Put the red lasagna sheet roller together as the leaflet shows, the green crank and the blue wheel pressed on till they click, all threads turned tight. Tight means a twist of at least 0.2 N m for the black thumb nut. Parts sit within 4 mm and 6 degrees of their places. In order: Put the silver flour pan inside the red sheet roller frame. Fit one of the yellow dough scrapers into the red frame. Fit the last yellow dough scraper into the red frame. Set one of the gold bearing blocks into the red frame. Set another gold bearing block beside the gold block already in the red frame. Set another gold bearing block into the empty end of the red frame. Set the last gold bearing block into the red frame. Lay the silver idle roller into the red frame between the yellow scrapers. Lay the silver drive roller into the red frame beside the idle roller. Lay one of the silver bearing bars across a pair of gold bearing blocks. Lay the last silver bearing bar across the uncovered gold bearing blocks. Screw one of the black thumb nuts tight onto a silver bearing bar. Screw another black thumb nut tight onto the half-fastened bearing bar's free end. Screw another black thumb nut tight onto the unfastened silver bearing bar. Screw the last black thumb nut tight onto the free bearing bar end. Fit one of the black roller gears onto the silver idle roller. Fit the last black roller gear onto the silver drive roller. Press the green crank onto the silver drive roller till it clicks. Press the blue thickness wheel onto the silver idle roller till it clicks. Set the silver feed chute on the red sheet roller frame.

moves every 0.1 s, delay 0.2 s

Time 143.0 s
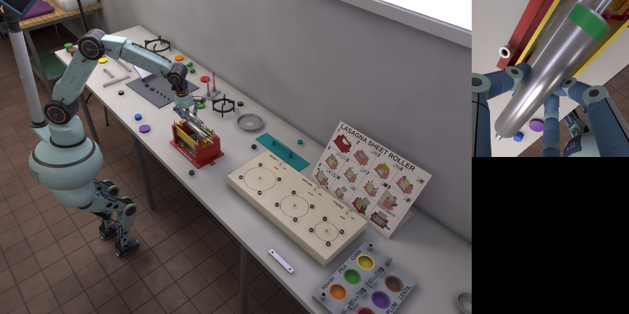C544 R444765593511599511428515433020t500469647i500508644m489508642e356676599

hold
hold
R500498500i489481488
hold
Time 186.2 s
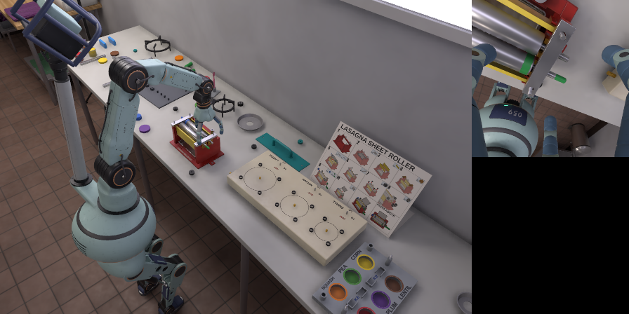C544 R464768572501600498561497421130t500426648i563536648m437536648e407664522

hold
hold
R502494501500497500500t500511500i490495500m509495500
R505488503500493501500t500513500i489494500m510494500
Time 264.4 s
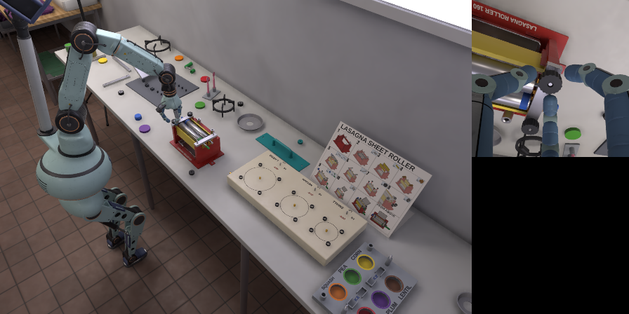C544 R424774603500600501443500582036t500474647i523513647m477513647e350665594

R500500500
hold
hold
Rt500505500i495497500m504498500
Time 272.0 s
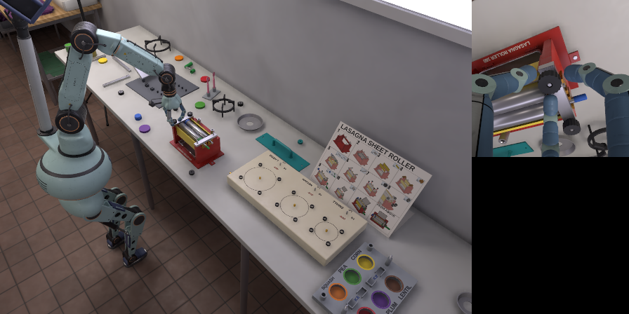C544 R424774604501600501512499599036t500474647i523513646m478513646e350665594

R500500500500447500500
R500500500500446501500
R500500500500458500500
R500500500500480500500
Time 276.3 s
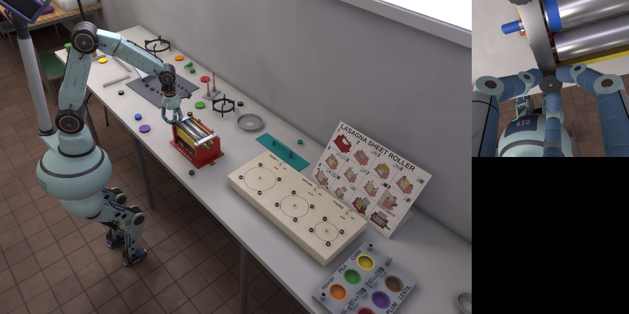C544 R423774603500600500484500401021t500482646i518505646m487512646e350665594

Ri477498489m511479489
R500499499500501500500
Ri478500490m512477489
R499499500500510500500
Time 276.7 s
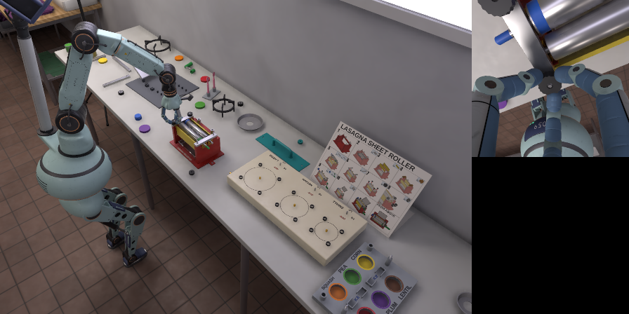C544 R424774603500600500470500405020t500482646i516504646m486513646e351666594

R499499500500525500500t501517492i478501490m512476488
R499499500500527499500
R498499500500516499500t501516492i477503490m511475488
hold
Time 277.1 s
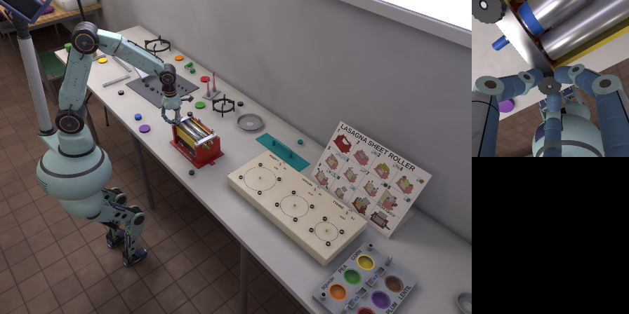C544 R424774603500600500454500411020t500482646i516504646m486513646e351666594

Rt501517492i477505490
hold
R498499501500505500500
R498499501500513500500
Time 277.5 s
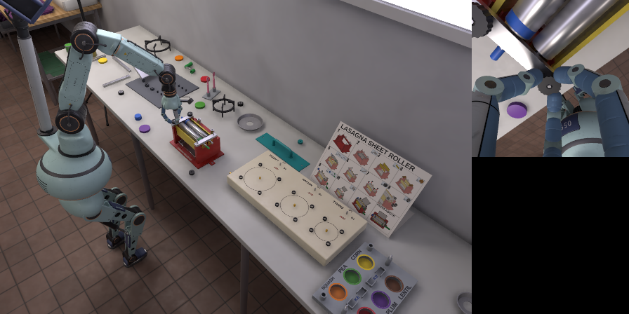C544 R424774603501600500443500418020t500482646i516504645m486514646e350665594

R498499501500515500500
hold
hold
R498499501500502501500
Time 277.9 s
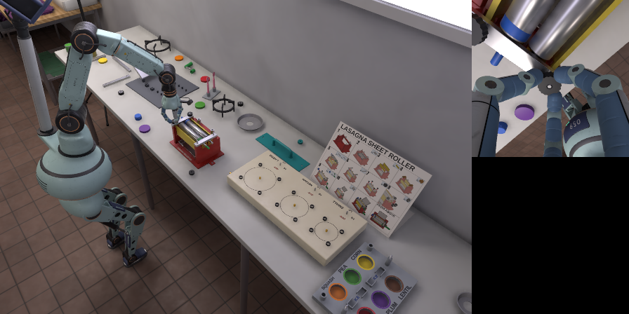C544 R424774603501600500433500426020t500482646i516504645m487514646e350665594

hold
hold
Rt501508496i488501495m506486494
Rt500499500i500499500m501500500
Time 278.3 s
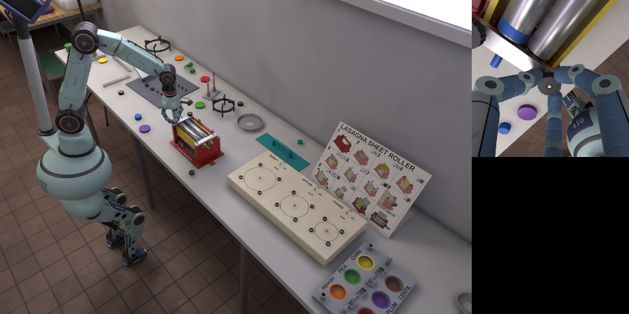C544 R424774603500600500432500427020t500482646i516504645m487514646e351666594

Rt500498500i502502500m498501500
Rt500496500i502504500m495501500
Rt500493500i505507500m491501500
Ri506508500m492499501
Ri504508501m494498501
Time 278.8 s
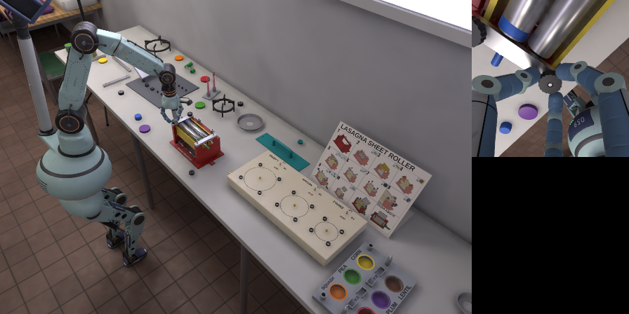C544 R423774603500600500431500428027t500478647i520505646m485516646e350665594

Ri501505501
hold
Rm499499500
hold
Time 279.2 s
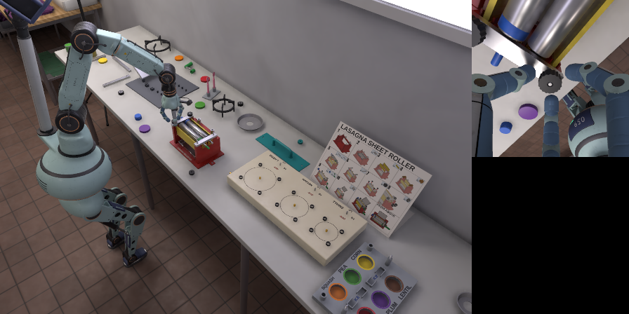C544 R423774603500600500431500428038t500473647i524514647m477514647e350665594

hold
R500485503500497500500t500498500i501501500m498501500
R499472509500492500500
R496480525500481500500m498501500
R494494541500470500500
R494504548500466500500
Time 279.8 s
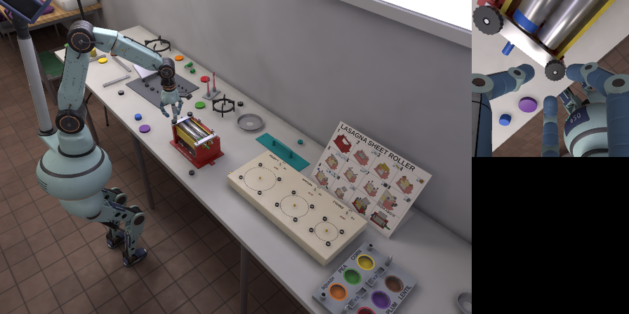C544 R423767606500600500438500422041t500471647i525514647m476514647e348664594

R494508549500465500500
R493510549501465501500
R492511549501465501500
R493511548501465500500
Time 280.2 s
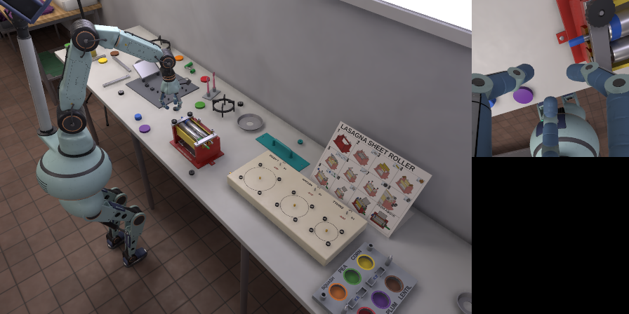C544 R420768627501600499485499401042t500471647i525514647m475515647e348665599

R493512548500465500500
R493514548500465500500
R493516547501465500500
R493520545501465501500
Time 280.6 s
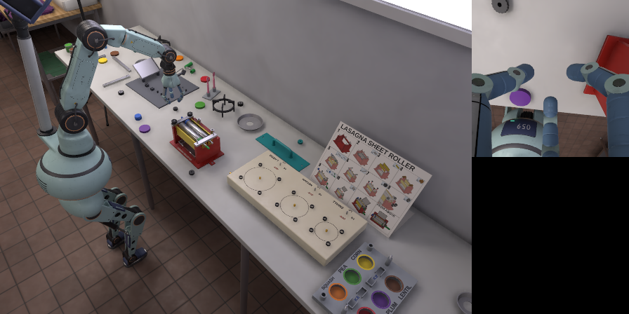C544 R418773649500600499538499407042t500471647i525514647m475515647e352669607

R494523542501466501500
R495530536501466500500
R496536528501468500500
R498535516501478500500
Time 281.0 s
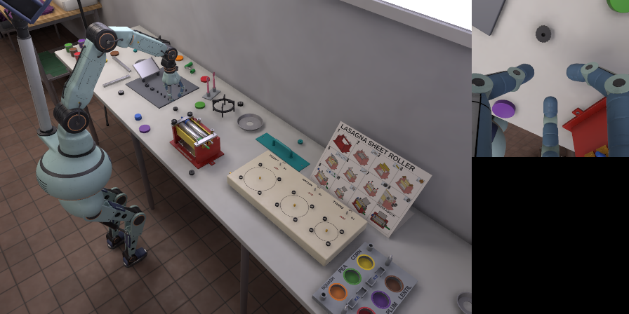C544 R415783668500600499580500440042t500471647i525514647m475515647e357677618

R499529505501489500500
R499517500
R500505499
hold
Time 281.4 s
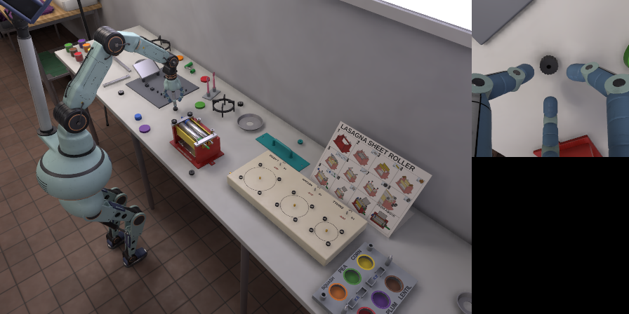C544 R414797674500600500593500464042t500471647i525514647m475515647e362684625

hold
R499504500
R498510500
R499515500
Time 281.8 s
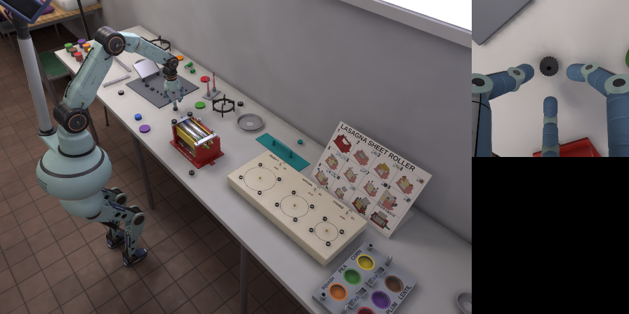C544 R414797674500600500593500464042t500471647i525514647m475515647e363684625

R500518500
R500517500
R499512500
R499507499
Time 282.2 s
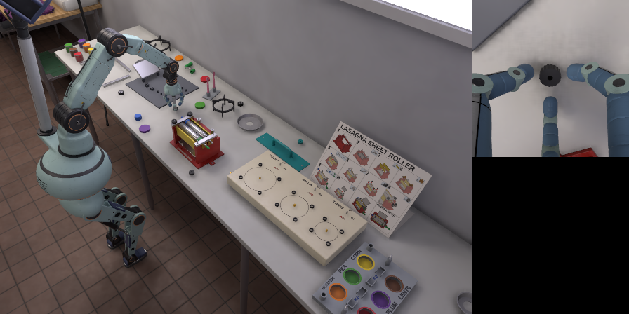C544 R414804674500600500593500464042t500471647i525514647m475515647e364687627

hold
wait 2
Rt500505500i495497500m504497500
hold
Rt500505500i495497500m504497500
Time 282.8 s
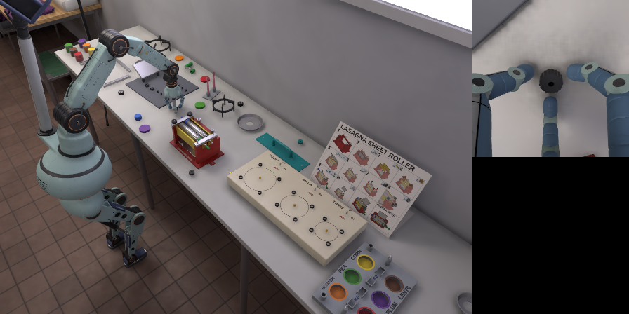C544 R414807674500600500593500464042t500471647i525514647m475515647e365688628

Rt500505500i495497500m505497500
Rt500505500i495497500m505498500
Rt500505500i495497500m505498500
Rt500505500i495497500m505497500
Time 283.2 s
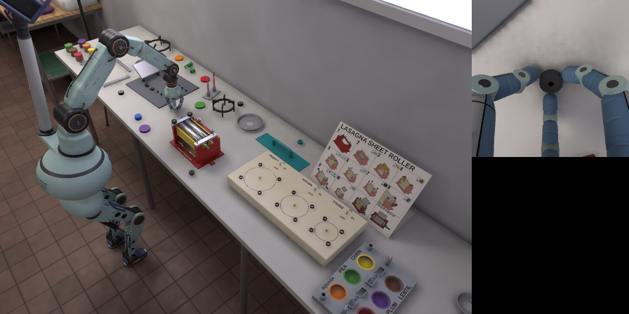C544 R414807674500600500593500464030t500477647i519511647m480511647e365688628

Rt500501499i498499499m501499499
Rt500504498i494496497m505497498
Rt500508496i490494494m509495495
hold
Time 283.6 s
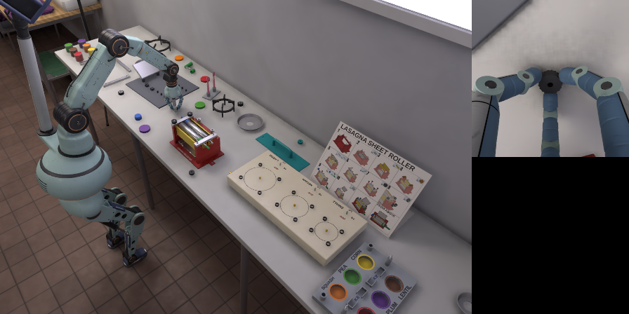C544 R414807674500600500593500464024t500480647i517510648m483510647e365688628

Rt500507497
Rt500505498i494496497m506497497
hold
hold
R501484501500498500500
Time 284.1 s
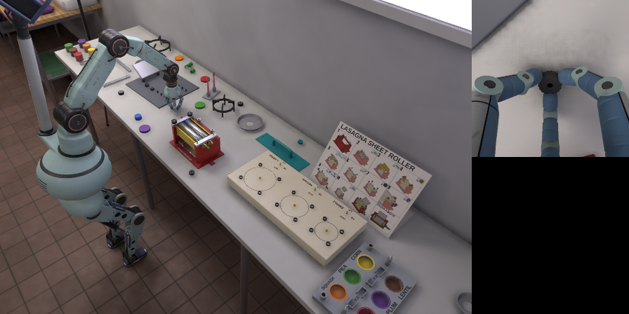C544 R414807674500600500593500464022t500481647i516509647m483509646e365688628

R501467501500495500500
R500456500500484500500
R500452499499473500500
R503451495499467500500
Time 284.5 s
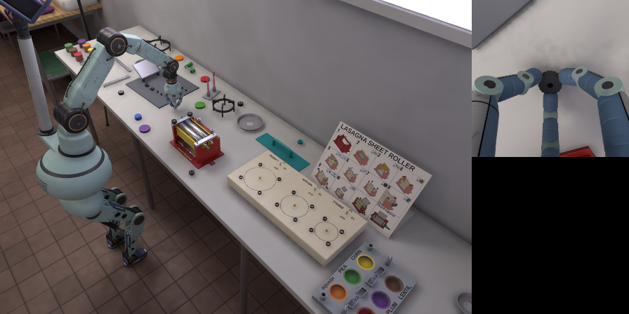C544 R414800674500600500594500467022t500481647i516510647m483510646e363685626

R507453490500466500500t500506498i492495497m507496497
R513459481500467501500t500507497i491494496
R518464473499466501500m508495496
R522473467499466500500
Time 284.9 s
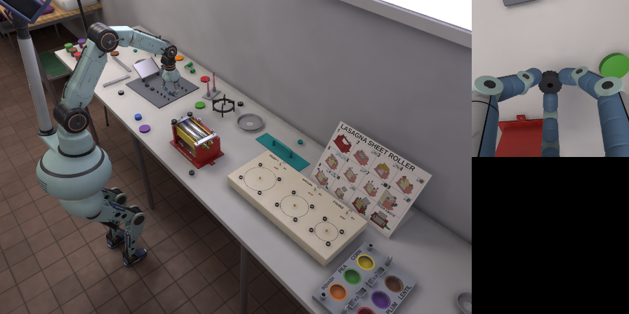C544 R415779672501600500599499512022t500481647i516510647m484510646e357677619

R525480463500466500500
R526487460499466500500
R527491459499466500500
R527494459499466500500
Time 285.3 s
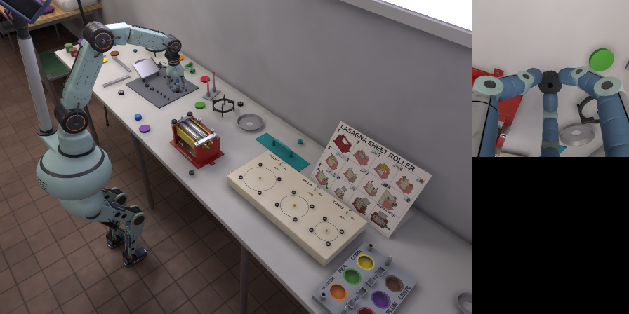C544 R424766658500600501580500560022t500481646i516509647m484510646e357673611

R527496458499466500500
R527497458499466500500
R527497458500465500500
R527497458500466500500
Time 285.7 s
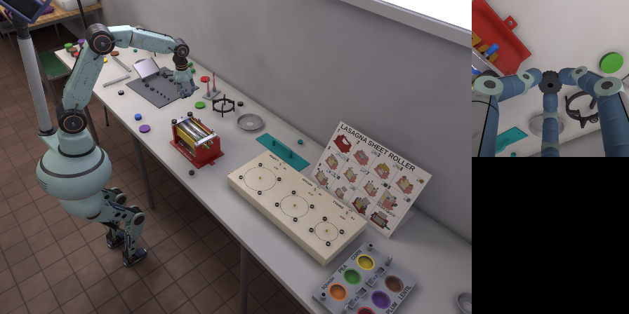C544 R435763639500600500541500591022t500481646i516509647m484510646e360673605

R527496458499466500500
R527496459499466500500
R527497458500466500500
R527497458500466499500
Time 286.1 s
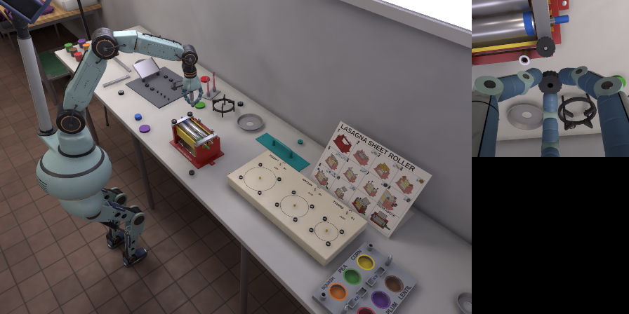C544 R447761620499600501490499599022t500481646i516509647m484510646e366675600

R527497458499466499500
R527498458499466500500
R527500459500466500500
R527503460500466500500
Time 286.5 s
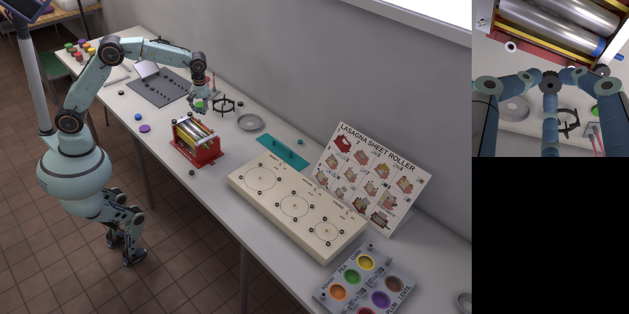C544 R459760601500600500442500581022t500481646i516509647m484510646e374680593

R524507464499470499500
R515515476499479499500
R507520488500488500500
R502514497500495500500t500506498i492495496m506496497
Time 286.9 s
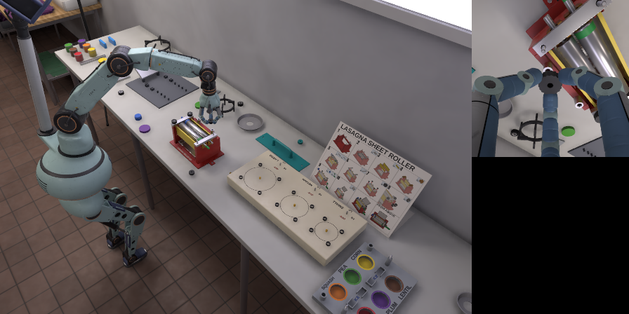C544 R470761584500600500410499544022t500481646i516509647m484510646e384688586

Rt500505498i494495497m505497498
hold
hold
R499503500500500499500
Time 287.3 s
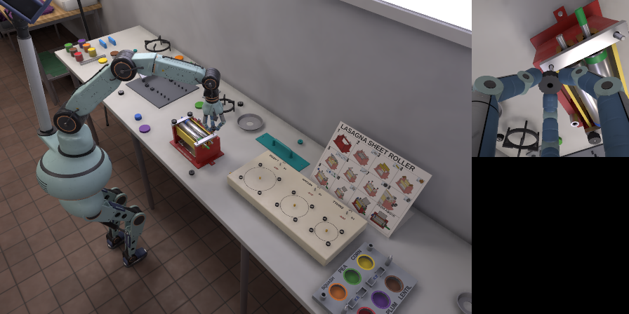C544 R472767581499600500406499534022t500481647i516509647m483509646e386691585

R498506500
R498505500
R499504500
R499504500
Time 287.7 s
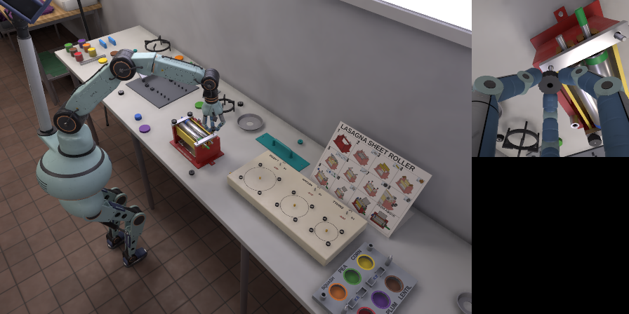C544 R471768581500600500406500534022t500481647i516509647m483510646e386690585

R499504500
R500505500
R500506500
R500507500
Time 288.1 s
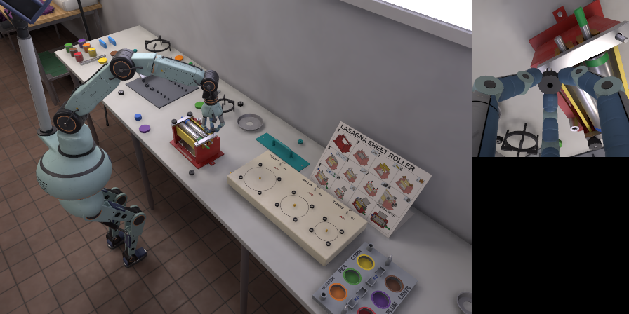C544 R471769581500600500406500534022t500481647i516509647m483510646e385690585

R500507500
R500506500
R500504500
hold
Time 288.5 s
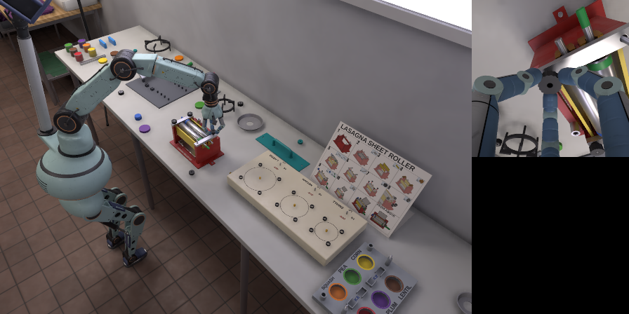C544 R471772581500600500406500534022t500481647i516509647m483509646e386690585

R499501500
Ri494496497
Ri493496497m506497498
R500500500500503500500t500507497i492496496m507497497
R500500500501522500500t500508497i491495496m508496497
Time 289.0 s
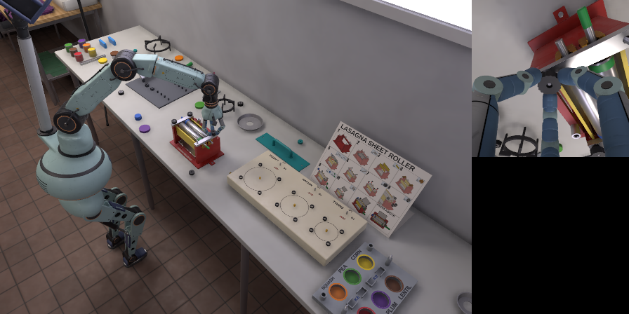C544 R471773581501600500406500534022t500480647i516509647m483509646e386691585

R499501500501543499500
R499501500500553500500t500506498i494497497m505497498
R499500501500554500500i493496497m506496498
R500501501501554500500t500507497m507496497
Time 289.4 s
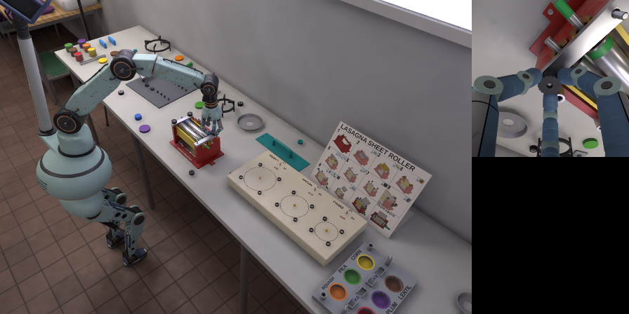C544 R471773581501600501429501570022t500481647i516509647m483509647e386690585

R500501501501555500500t500508496i492495496m508496496
R500500500501554500500t500508497
R500500501501554500500
R500500501501554500500
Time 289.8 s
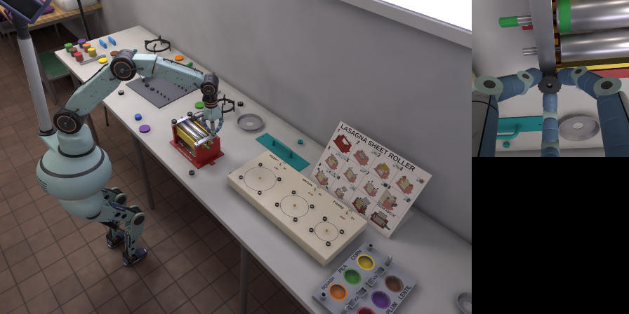C544 R471773581501600501503499600022t500481646i516509647m483509646e386690585

R500500501500554500500
R500500501500554500500
R501500501501554500500
R501500500501555500500
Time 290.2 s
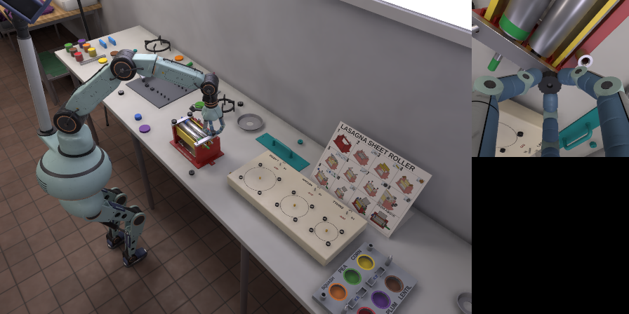C544 R471773581501600500575499566022t500481647i516509647m483510646e386690585

R501500500501555500500
R501500500501555500500
R501500500501554500500
R501500500500554500500
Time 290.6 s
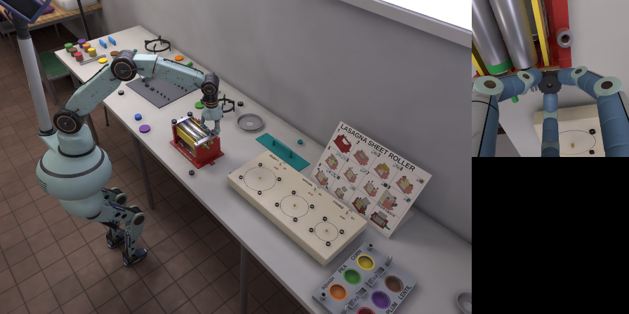C544 R471773581501600500599499490022t500481647i516509647m483510646e386691585

R501500500500554500500
R501500500500554499500
R500500500500554499500
R500500499501554500500i491496497m508494497
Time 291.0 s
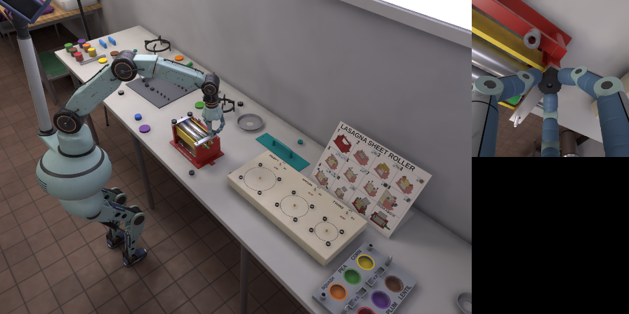C544 R471773581501600500560500420022t500481647i516509647m483510646e387691585

R501500499501554500500
R500500499500554500500
R500500499500554500500
R500500499500554500500
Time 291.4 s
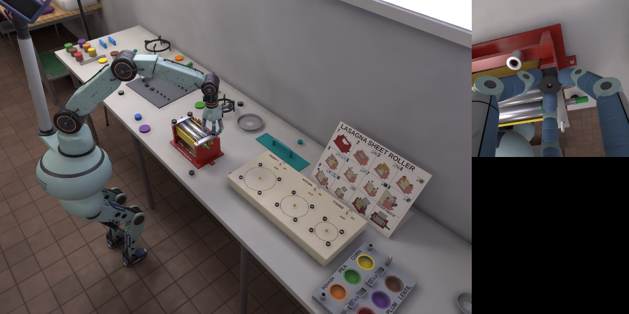C544 R471773581501600501483501401022t500481647i515509647m483509647e387691585

R500500500500555499500
R499500500500554499500
R499500500501550500500
R500501500501532500500
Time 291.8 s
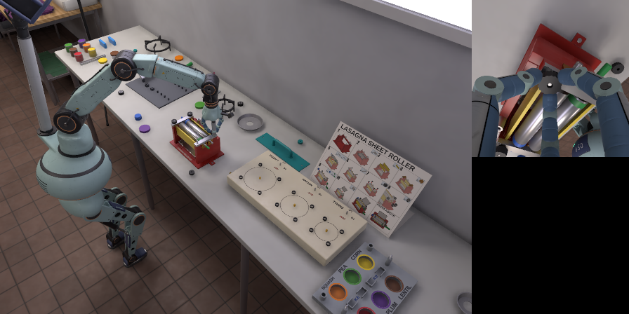C544 R471773581501600500417501444022t500481647i515509647m483509647e386691585

R500500499500511500500
Rt500505498i494496497m506497497
hold
Rt500504498i495497498m505497498
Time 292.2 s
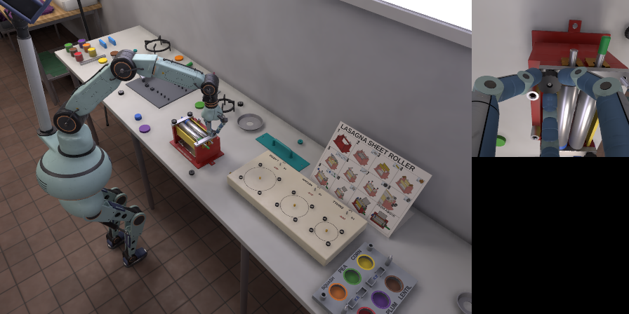C544 R471773581501600500402501480022t500481647i515509647m483509647e386691585

Rt500502499i498499499m502499499
R500500500t500499500i501501500m499500500
Rt500497500i503502500m497501500
Rt500495500i504503500m496502500
Rt500494500i507504500m495504500
Rt500497500i505502500m497503500
hold
